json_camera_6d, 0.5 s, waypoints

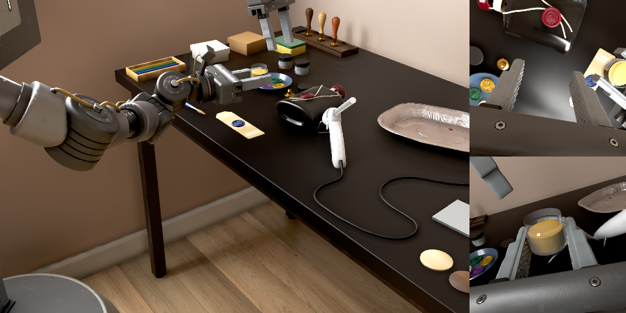R 59 -176 1297, 92 -21 34, 40 45 -80, 36. L 104 -263 1343, 25 92 31, -65 39 -65, 52. Camera 614, -2 -87 -50
{"right": {"position": [0.059, -0.176, 1.297], "rotation": [-0.018, -0.865, -0.501, 0.399, 0.453, -0.797], "gripper": 0.036}, "left": {"position": [0.104, -0.263, 1.343], "rotation": [0.715, 0.045, -0.697, -0.654, 0.393, -0.646], "gripper": 0.052}}

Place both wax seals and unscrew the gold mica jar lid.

{"right": {"position": [0.059, -0.176, 1.297], "rotation": [-0.018, -0.865, -0.501, 0.399, 0.453, -0.797], "gripper": 0.026}, "left": {"position": [0.052, -0.220, 1.275], "rotation": [0.359, 0.087, -0.929, -0.918, 0.213, -0.334], "gripper": 0.052}}
